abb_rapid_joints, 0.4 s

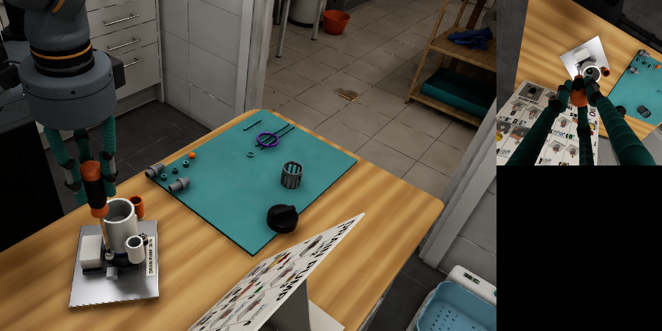R joints 13 -25 0 127 -16 63 -75, 446 15 235, -2 1 -100, -93 37 2, 31. Torso joints 777. Base. Camera 880 -180 672, -47 60 -65, 74 67 8
MoveAbsJ [13.3,-24.9,0.1,126.7,-16.2,63.2,-74.6], vmax, fine, tool0;
g_MoveTo 30.8;
Set_torso [777.3];
Set_base [0.0,0.0,0.0];

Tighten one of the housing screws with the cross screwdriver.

MoveAbsJ [6.1,-12.1,-1.7,129.1,-14.9,62.0,-27.4], vmax, fine, tool0;
g_MoveTo 18.3;
